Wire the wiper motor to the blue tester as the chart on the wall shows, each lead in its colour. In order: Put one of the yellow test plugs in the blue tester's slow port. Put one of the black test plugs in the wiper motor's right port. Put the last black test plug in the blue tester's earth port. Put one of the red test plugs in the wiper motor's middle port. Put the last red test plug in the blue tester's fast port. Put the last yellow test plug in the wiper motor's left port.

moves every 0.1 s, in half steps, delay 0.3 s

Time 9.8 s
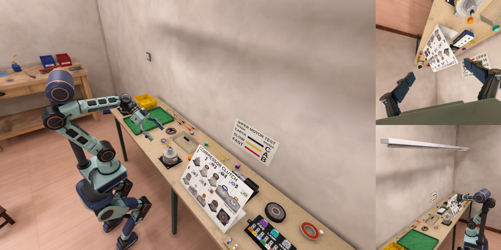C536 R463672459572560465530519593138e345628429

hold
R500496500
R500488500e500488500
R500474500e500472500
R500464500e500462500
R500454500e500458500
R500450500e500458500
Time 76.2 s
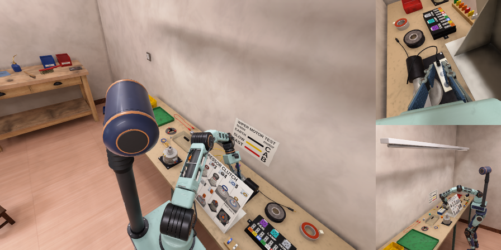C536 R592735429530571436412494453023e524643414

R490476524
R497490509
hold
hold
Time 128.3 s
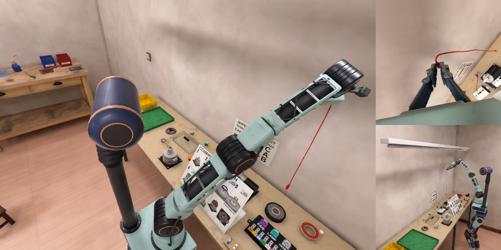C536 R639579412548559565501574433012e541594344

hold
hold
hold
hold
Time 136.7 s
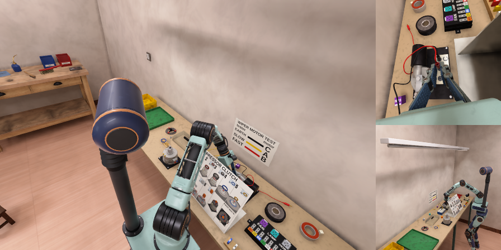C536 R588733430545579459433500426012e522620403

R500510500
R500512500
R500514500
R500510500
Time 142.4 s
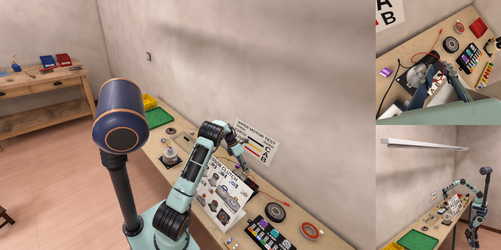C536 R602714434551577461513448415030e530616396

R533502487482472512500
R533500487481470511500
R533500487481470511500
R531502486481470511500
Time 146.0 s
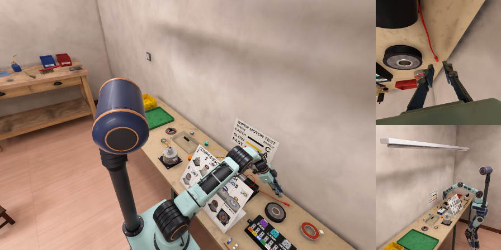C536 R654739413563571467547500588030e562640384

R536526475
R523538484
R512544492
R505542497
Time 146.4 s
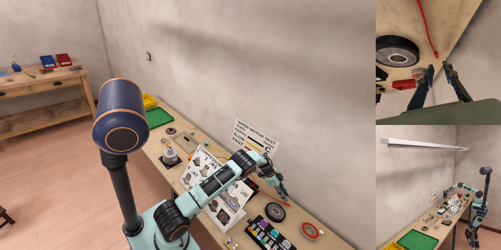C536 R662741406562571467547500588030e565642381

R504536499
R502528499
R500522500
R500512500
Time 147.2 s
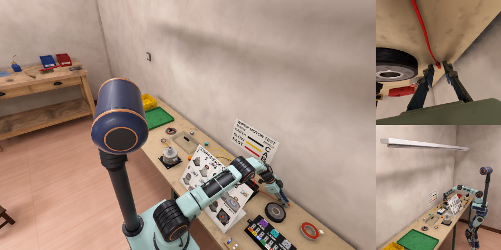C536 R665753405563570466547500588030e567654382

hold
hold
hold
hold
R499494503e506494491
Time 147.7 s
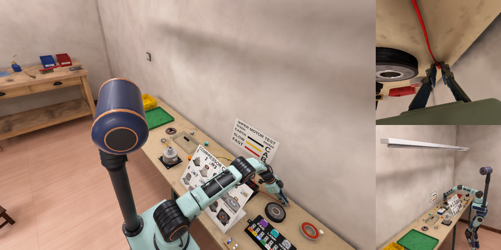C536 R665753404562571466548500588013e567654381

R501472504501502502500e503480486
R502444499507508500500
R498428494515518497500
R496424491519526496500
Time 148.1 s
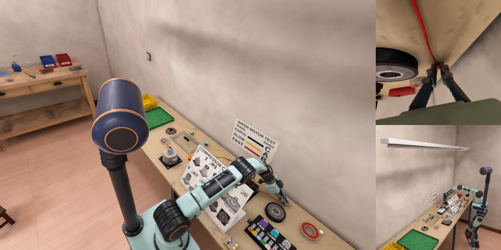C536 R665753405562571467547500588012e568653381

R493430490519530496500
R494434487521532495500
R491438484521530495500
R491440484522530497500
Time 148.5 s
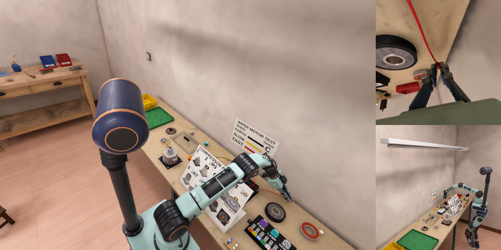C536 R665739404560573466557491581012e567643377

R491440484524530496500
R491442484521530495500
R490444482521530495500
R490444482521530495500
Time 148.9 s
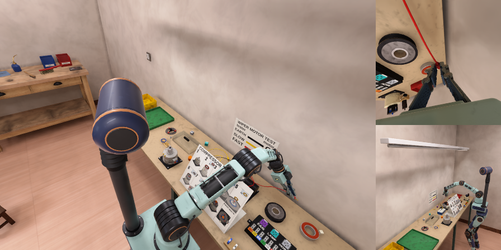C536 R663726401555576466572478566012e565633373

R489442481521530495500
R489444483521530495500
R489446483521530495500
R489446481521530495500
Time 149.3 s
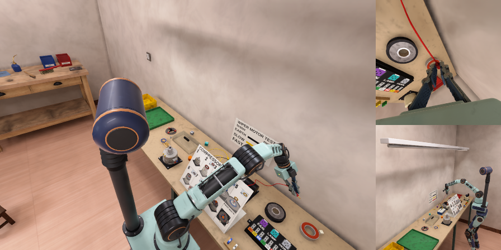C536 R661712397550580467584464540012e563623368

R489444481522530497500
R489442481522530497500
R489444481521530495500e484468470
R488446482521530495500
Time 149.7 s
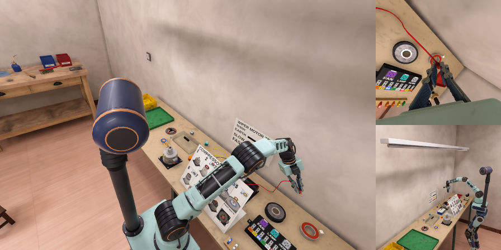C536 R658700393546583470589456513012e559615363

R488446479521530495500
R488444482523530494500
R488444479521530495500
R488446479521530495500
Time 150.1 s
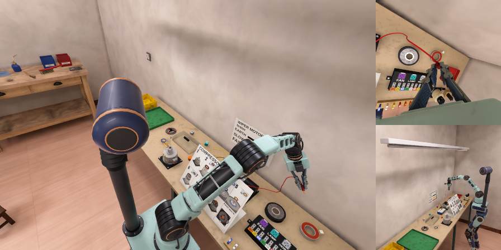C536 R655687388543586474587452485012e556608357

R489448481521530495500
R489454483519526496500
R491462487515520497500
R496478491509512499500
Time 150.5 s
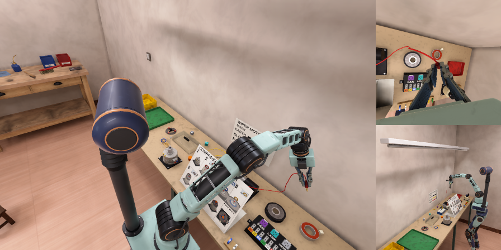C536 R653677384542588479579453461012e550601352

R501490497504506499500
hold
hold
hold
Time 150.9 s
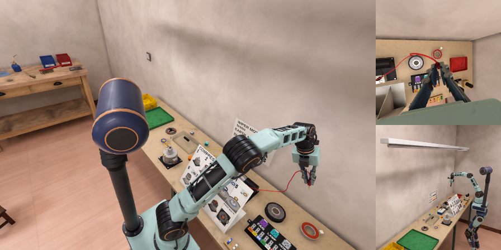C536 R650667381541590483569458441012e546597349

hold
hold
B500503500
B499507500
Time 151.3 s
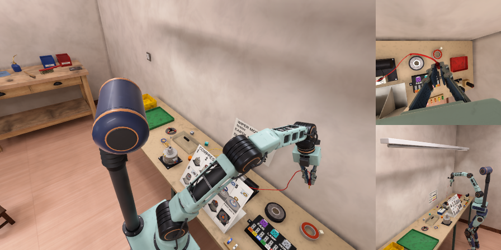C536 R650667381541590484568458440012e547597349

R498500501 B498511500
B498515501
B498518501
B497521501
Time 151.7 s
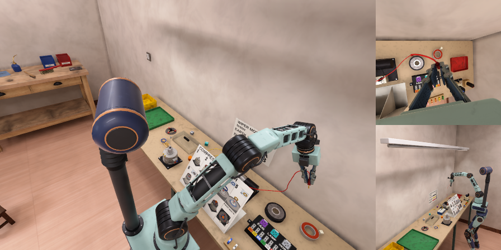C536 R650667382541590484569458440012e546597350

B497523501
B497526501
B496529501
B495531501
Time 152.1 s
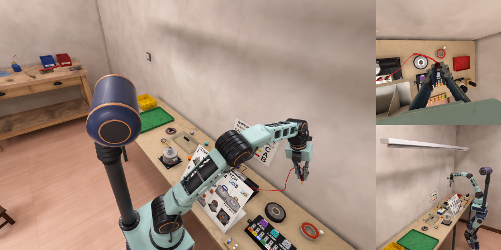C536 R644667388541590484569458441012e540597356

B495533501
B496534501
B496536501
B495538501
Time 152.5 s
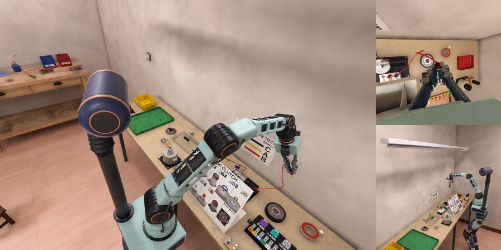C536 R636667396541590484569458441012e531597365

B495538501
B495538502
B495538502
B495537501
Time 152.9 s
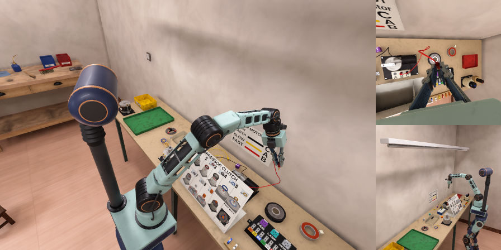C536 R623667409541590484569458441012e520597376

B495537501
B495536501
B495534501
B495533501
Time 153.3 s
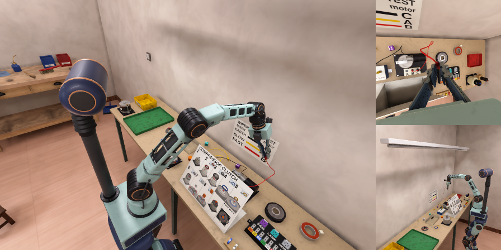C536 R611667422541590484569458441012e508597388

B496532501
B496529501
B496526501
B497523501
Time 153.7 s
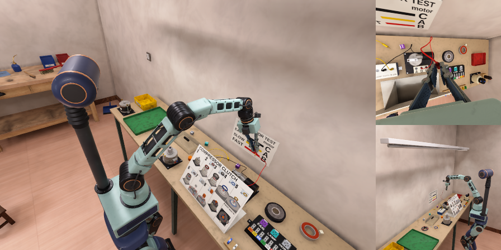C536 R600667433541590484569458442012e496597399

B498520501
B498517501
B498514501
B498511500
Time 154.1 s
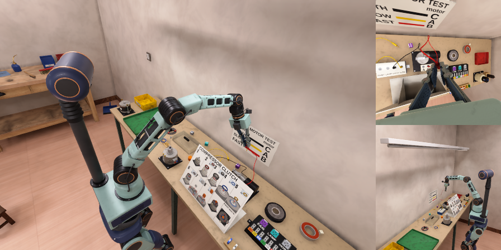C536 R591667442541590484570458442012e488597408

B499507500
hold
B500503500
B500508500
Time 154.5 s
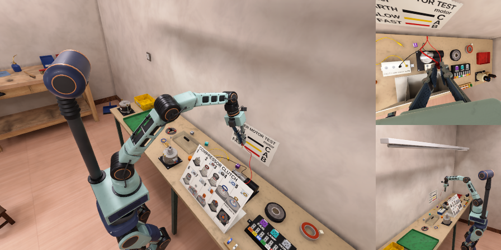C536 R586667447541590484570458442012e483597412

B500516500
B500523500
B500529499
B500532499
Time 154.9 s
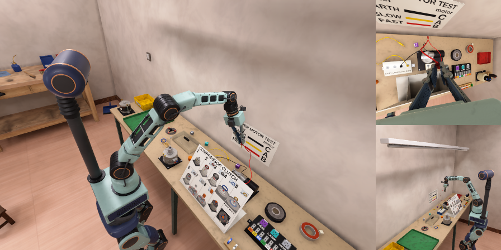C536 R585667448541590485570458442012e481597414

B500532500
B500530500
B500527500
B500522500
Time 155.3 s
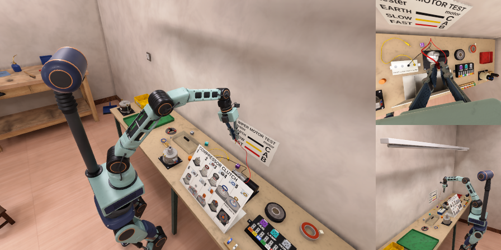C536 R577667457541590484570458442012e474597423

B500515500
B500508499
B501504499
B503505500
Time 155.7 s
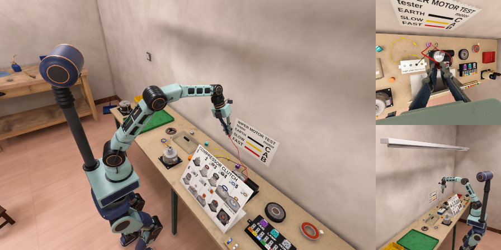C536 R570667467541590484570458442012e467597433

B507511501
B511518500
B514524500
B516528500
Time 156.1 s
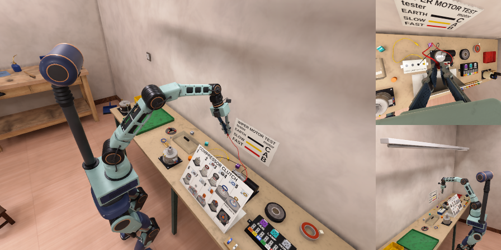C536 R569667469541590484570458442012e465597435

B519531500
B520533500
B521535500
B521535500
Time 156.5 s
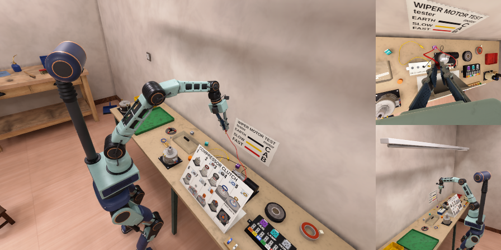C536 R567667480541590484570458442012e464597446

B520534500
B519531500
B517528500
B515524500
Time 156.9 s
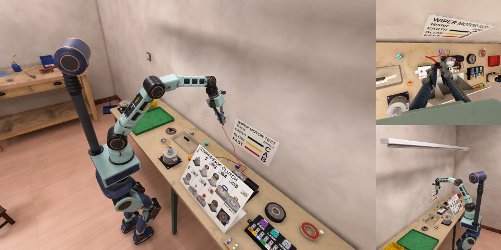C536 R565667498541590484570458442012e462597464

B511519500
B508513500
B505508500
hold
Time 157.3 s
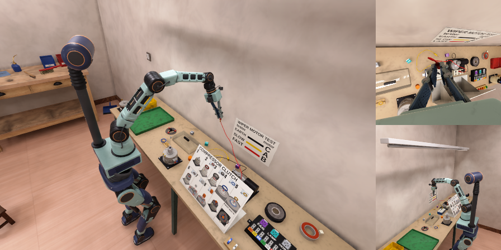C536 R563667511541590484570458442012e460597479

hold
hold
hold
hold
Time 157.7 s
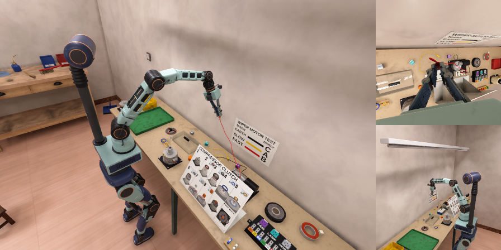C536 R563667518541590484570458442012e459597483

hold
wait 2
R497512495504508499500
R496526491512516499500
R495536486516524499500
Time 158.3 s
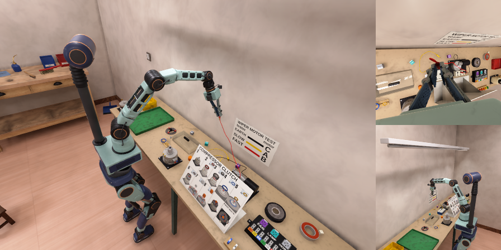C536 R562667517541590484570458442012e459597483

R492542481519528499500
R490546482519530499500
R489548481521530498500
R491550480519530496500
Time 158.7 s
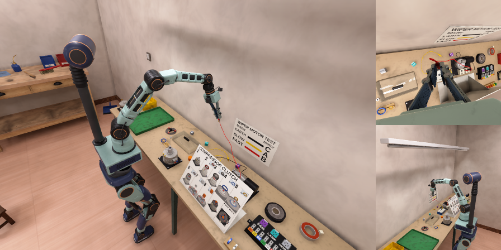C536 R562671516540590486564461434012e459596482

R489550481519532496500
R488552479519532496500
R488552479521530495500
R486556473522530493500
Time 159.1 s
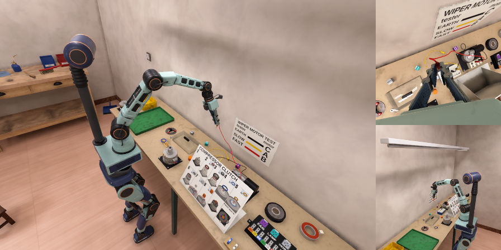C536 R560683511539591491544473414012e457595480

R485558471519528492500
R483564468518528488500
R481566465518524483500
R481560465512518482500
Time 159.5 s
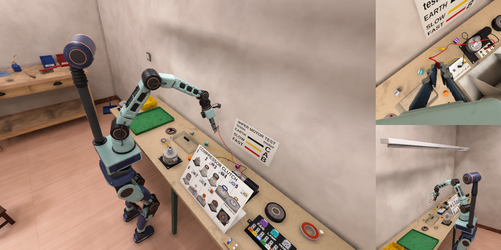C536 R557695506542591496521486403012e456593479

R482552466508512483500
R482550471505508482500
R481552472502506482500
R482548474502504482500
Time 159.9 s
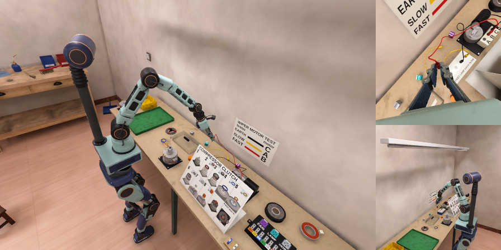C536 R553709499551586499503497400012e453592482

R484544472499504481500e489558622
R489540476499502484500e496562600
R491538484498502487500
R491538484499502491500
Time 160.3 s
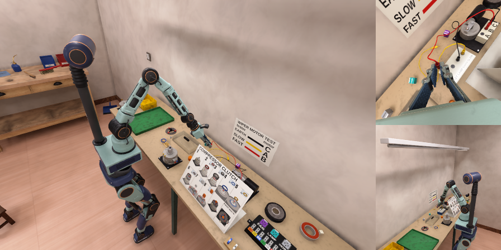C536 R549721493562579499498501400012e451598501

R493530490498500494500
R495518493
hold
hold
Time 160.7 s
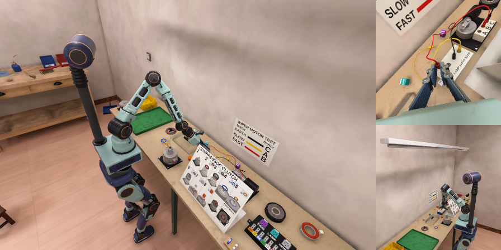C536 R546729489569572498497501400012e451610518

hold
hold
hold
hold
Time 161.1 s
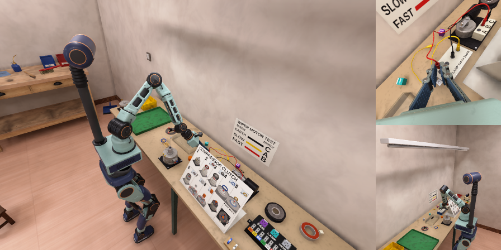C536 R546732488570571498497500400012e452613520

hold
R496506501
R493512500
R494516499
R497518499
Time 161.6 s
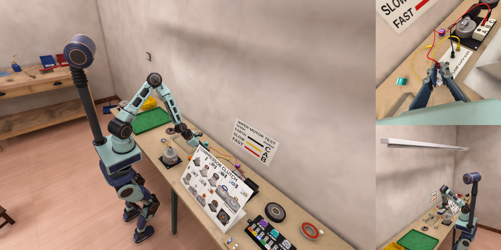C536 R546732488570571498497500400012e452613520

R497516499
R500514500
R500514500
R500514500
